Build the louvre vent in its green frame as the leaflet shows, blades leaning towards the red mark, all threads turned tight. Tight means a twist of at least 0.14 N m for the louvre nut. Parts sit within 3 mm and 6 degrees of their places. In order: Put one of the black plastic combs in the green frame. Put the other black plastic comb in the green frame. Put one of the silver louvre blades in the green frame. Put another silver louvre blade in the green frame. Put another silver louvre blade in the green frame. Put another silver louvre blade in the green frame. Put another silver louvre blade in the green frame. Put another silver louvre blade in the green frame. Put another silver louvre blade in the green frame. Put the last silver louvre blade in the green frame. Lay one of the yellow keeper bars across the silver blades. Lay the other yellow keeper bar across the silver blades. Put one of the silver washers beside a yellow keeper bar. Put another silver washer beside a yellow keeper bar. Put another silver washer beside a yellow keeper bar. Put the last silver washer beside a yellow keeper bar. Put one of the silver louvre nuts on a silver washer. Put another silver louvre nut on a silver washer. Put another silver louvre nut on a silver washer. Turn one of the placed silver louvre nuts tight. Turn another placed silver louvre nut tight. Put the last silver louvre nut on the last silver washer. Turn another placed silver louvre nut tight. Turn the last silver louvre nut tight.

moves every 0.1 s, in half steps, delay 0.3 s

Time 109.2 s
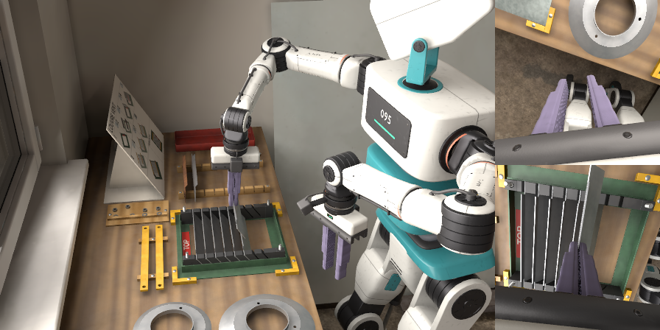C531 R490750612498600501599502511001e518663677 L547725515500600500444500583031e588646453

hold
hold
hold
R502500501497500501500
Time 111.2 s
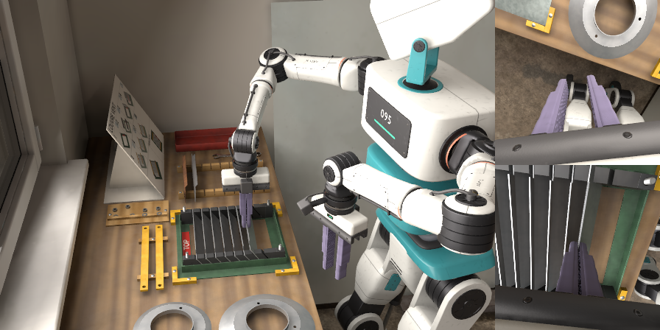C531 R498764610500600497600500510001e520669679 L547725515500600501444500583031e588646453

R500502500
hold
hold
hold
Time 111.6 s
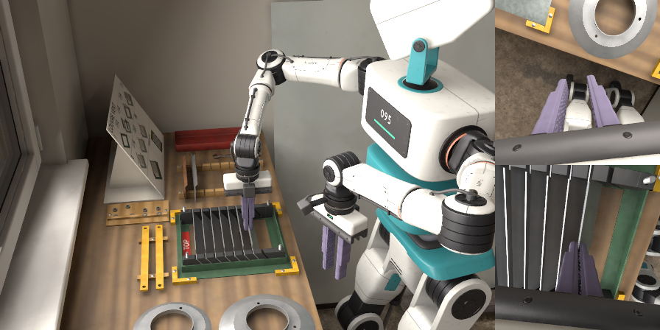C531 R500766610500600500599500512001e519670677 L547725515500600501444500583031e588646453

R500500500500500500519
hold
hold
hold
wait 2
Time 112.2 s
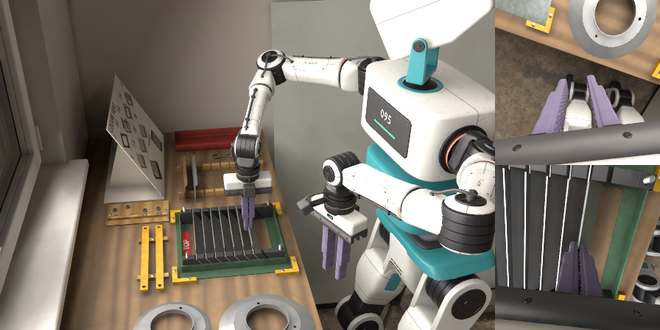C531 R499766610500600500599500511001e519670677 L547725515500600501444500583031e588646453

R500498500
R500484500
R499466502e501478506
R493450515501500503500
R485444533498500506500
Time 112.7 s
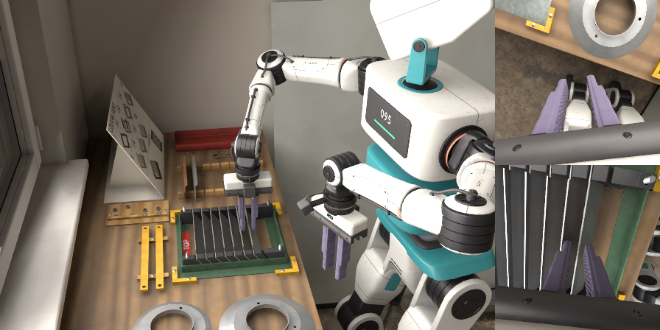C531 R499765610500600500599500512020e519670677 L547725515500600501444500583031e588646453

R471462567497500512500
R458484599498500518500
R453494613499500521500
R452496614498500522500
